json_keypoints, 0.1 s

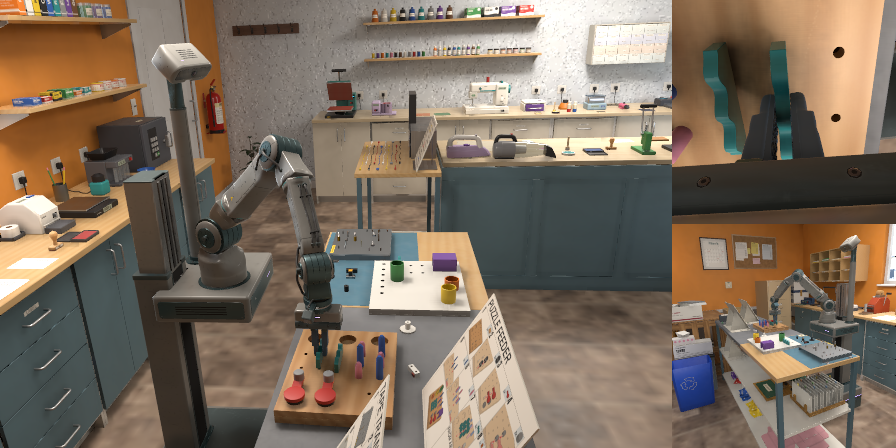R 417 -378 69, 0 0 -100, -100 4 0, 9. Base. Camera 592 -1513 814, -10 94 -34, 99 9 -4
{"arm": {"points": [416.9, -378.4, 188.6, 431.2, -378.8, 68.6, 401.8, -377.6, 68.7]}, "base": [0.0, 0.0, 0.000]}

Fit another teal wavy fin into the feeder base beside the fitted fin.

{"arm": {"points": [417.1, -378.5, 182.5, 429.8, -378.8, 62.4, 403.4, -377.8, 62.6]}}
